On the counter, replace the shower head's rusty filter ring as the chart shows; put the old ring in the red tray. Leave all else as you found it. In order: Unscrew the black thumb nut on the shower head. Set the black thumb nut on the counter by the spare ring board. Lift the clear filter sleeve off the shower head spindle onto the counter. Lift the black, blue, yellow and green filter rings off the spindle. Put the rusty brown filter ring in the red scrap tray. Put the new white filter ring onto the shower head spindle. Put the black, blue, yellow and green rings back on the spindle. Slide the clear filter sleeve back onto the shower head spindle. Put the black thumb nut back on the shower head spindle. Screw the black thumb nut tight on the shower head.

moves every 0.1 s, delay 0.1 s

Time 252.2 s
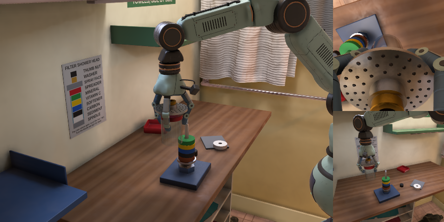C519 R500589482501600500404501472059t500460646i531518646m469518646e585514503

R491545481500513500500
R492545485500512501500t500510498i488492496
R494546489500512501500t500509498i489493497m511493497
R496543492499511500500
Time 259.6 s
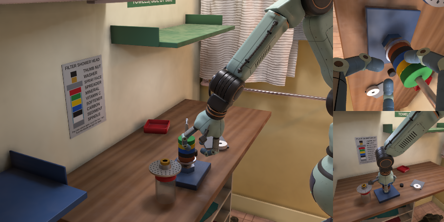C519 R523616496473591531440459568045t500484633i533519641m467519642e601503503

Ri504503502m496503502
hold
Ri503502501m497502501
Ri503502501m497502501
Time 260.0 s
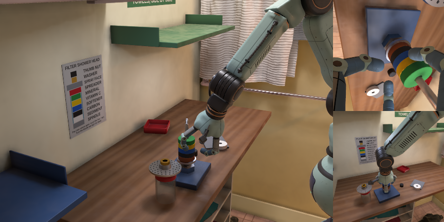C519 R523616496473591531440459568051t500484633i537521643m463521644e601503503

Ri503502501m497502501
Ri502501501m497501501
Ri502501501m498501501
Ri502501501m498501501
Ri502501501m498501501
Ri502501501m498501501
Ri502501501m498501501
Ri502501501
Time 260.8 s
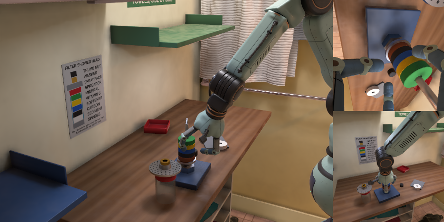C519 R523616496473591531440459568062t500484633i544525646m456525646e601503503

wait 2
R496505503
R493509506
R491511508
R491512509
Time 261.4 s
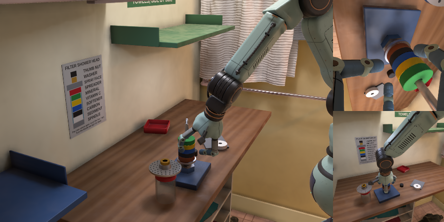C519 R521618497473591531440459568062t500484633i544525647m456525646e598504503

R492511509
R493508508
R494506507
R495504505
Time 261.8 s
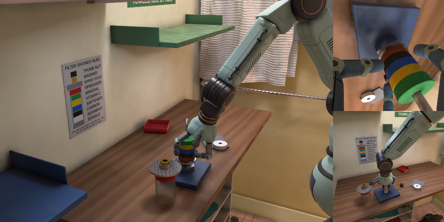C519 R518623501473591531440459568062t500484633i544525647m456525646e594507504

R497501503
hold
hold
hold
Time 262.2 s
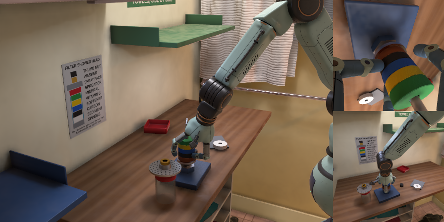C519 R517623502473591531440459568062t500484633i544525647m456525646e594507504

Ri491495501m509495501
Ri495497503m505497503
Ri488493498m512493498
Ri488493498m512493498
Ri488493498m512493498
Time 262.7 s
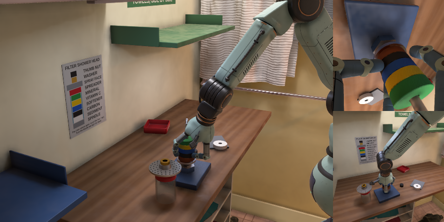C519 R517623502473591531440459568048t500484633i535520647m466520647e594507504

Ri488494497m512494497
Rm512495497
R500501500
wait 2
R500496500
R500491500
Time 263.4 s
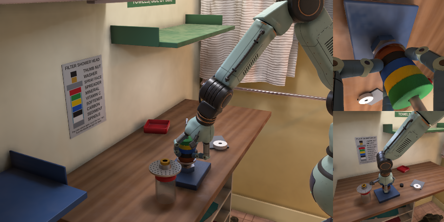C519 R517623502473591531440459568045t500483633i533517647m467517647e594507504

R500486500
R501483499
R501478499
R500473499
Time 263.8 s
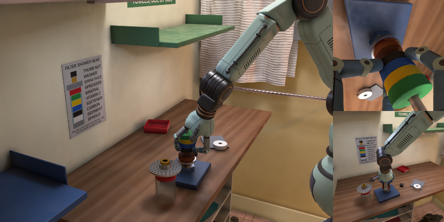C519 R517615502473591531440459568045t500483633i533517647m467517647e598504505

R500470499
R500470500
R501471500
R500471499
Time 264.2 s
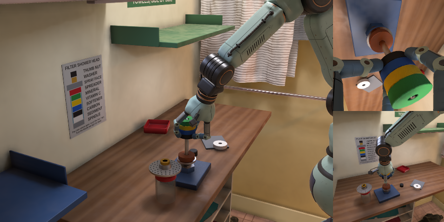C519 R517603502473591531440459568045t500483633i533517647m467517647e604501507

R500471499
R500471500
R500474500
R499478500500501500500
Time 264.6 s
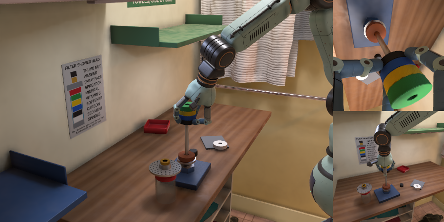C519 R517592502473591531440459568045t500482633i533517647m467517647e608499508

R495486501500502500500
R489493503500503500500
R482501505500504500500
R475506506500506500500
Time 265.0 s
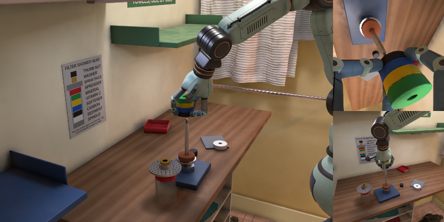C519 R513587503474591532443459571045t500482633i533517647m467517647e606500508

R468513507500508500500
R464518509501509501500
R464522509501509501500
R466526509500509501500
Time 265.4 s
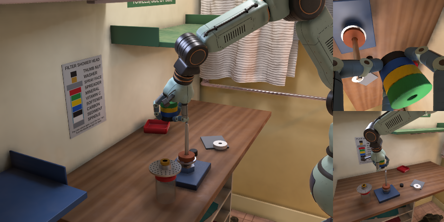C519 R498594507479591535452459578045t500482633i533517647m467517647e591509505

R469531508500509501500
R472534507500509501500
R476536506500509500500
R480538506501510500500
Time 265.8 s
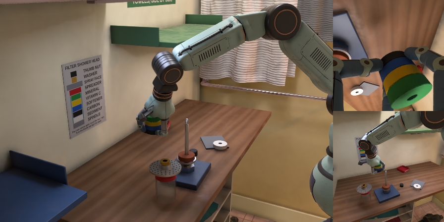C519 R486609510484591537464459584045t500482633i533517647m467517647e576523503

R484541505501510501500
R486542504500509501500
R490540503500509501500
R493537503500508501500
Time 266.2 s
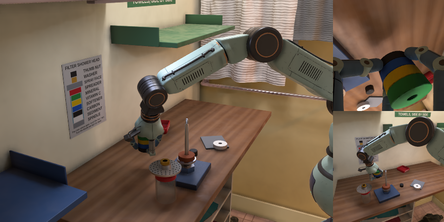C519 R480625512489591539475459588045t500482633i533517647m467517647e568535502

R496531502500506501500
R498524501500504500500
R499517500
R500512499
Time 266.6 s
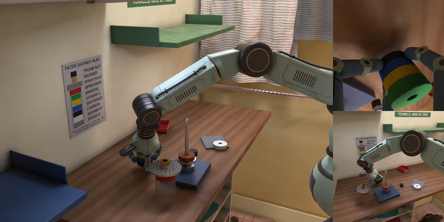C519 R479638513492591540483459590045t500482633i533517647m467517647e562547501

R500506499
R500502500
R500500500
hold
R500500500
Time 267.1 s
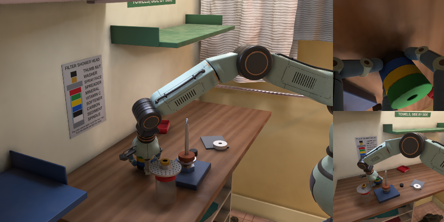C519 R479640513492591540482459589045t500482633i533517647m467517647e562547501

R500504501
R500509502499500500500
R499509502
R499507501
